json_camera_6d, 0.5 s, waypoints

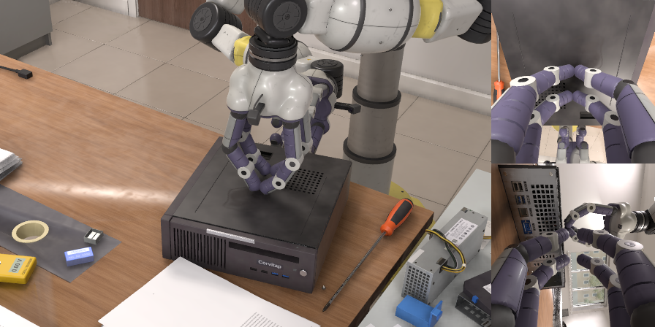R 96 -68 1593, -31 42 -85, 6 -89 -46, 14, tips 29 -20 234, 29 20 234, -29 20 234, -29 -20 234. L 39 20 1438, -3 84 55, -95 -20 25, 0, tips 29 13 234, 29 -9 234, -29 -12 234, -29 10 234. Camera 930, 2 -84 -55
{"right": {"position": [0.096, -0.068, 1.593], "rotation": [0.948, 0.193, -0.254, 0.058, -0.886, -0.460], "gripper": 0.014, "thumb": [0.029, -0.020, 0.234], "index": [0.029, 0.020, 0.234], "middle": [-0.029, 0.020, 0.234], "ring": [-0.029, -0.020, 0.234]}, "left": {"position": [0.039, 0.020, 1.438], "rotation": [-0.318, 0.512, -0.798, -0.948, -0.199, 0.250], "gripper": 0.000, "thumb": [0.029, 0.013, 0.234], "index": [0.029, -0.009, 0.234], "middle": [-0.029, -0.012, 0.234], "ring": [-0.029, 0.010, 0.234]}}

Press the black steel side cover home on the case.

{"right": {"position": [0.096, -0.068, 1.593], "rotation": [0.947, 0.194, -0.254, 0.058, -0.886, -0.459], "gripper": 0.014, "thumb": [0.029, -0.020, 0.235], "index": [0.029, 0.019, 0.234], "middle": [-0.029, 0.020, 0.235], "ring": [-0.029, -0.019, 0.234]}, "left": {"position": [0.043, 0.023, 1.440], "rotation": [-0.317, 0.519, -0.794, -0.948, -0.189, 0.255], "gripper": 0.000, "thumb": [0.029, 0.012, 0.234], "index": [0.029, -0.007, 0.233], "middle": [-0.029, -0.009, 0.233], "ring": [-0.029, 0.007, 0.233]}}
